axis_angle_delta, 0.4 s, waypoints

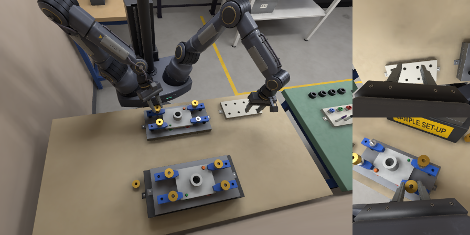R 308 -48 107, 49 19 -85, 37 -93 0, 33. L 471 410 111, 0 0 -100, -35 -94 0, 50. Base. Camera 769 -155 833, -45 21 -87, 34 94 6

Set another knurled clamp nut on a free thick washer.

right position: -0.1 0.0 0.0; rotation: -0.34 0.91 -0.22 0.4; gripper: 4.6
left position: 0.0 0.0 0.0
base: 0.0 0.0 0.0
